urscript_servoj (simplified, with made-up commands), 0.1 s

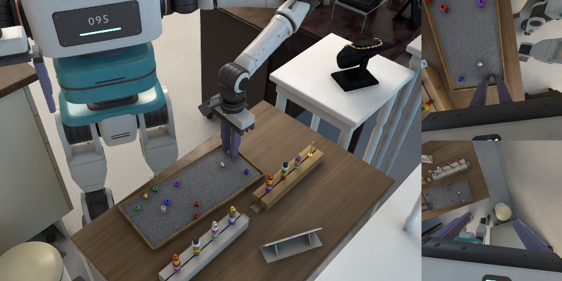R joints 142 36 -114 89 -50 101 -132, 426 -200 384, 0 0 -100, 0 -100 0, 128. L joints 99 69 -121 129 -102 70 -6, 327 286 20, 0 0 -100, -93 -38 0, 25. Torso joints 389. Camera 1153 -35 966, -66 21 -72, 30 95 0
right: servoj([2.4746, 0.6240, -1.9846, 1.5502, -0.8695, 1.7562, -2.3032])
right: rq_move(0)
left: servoj([1.7277, 1.2075, -2.1163, 2.2591, -1.7857, 1.2278, -0.1130])
left: rq_move(206)
set_torso([0.389])

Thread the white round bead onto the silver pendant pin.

left: servoj([1.7350, 1.2011, -2.1314, 2.2571, -1.7888, 1.2169, -0.1078])
left: rq_move(236)
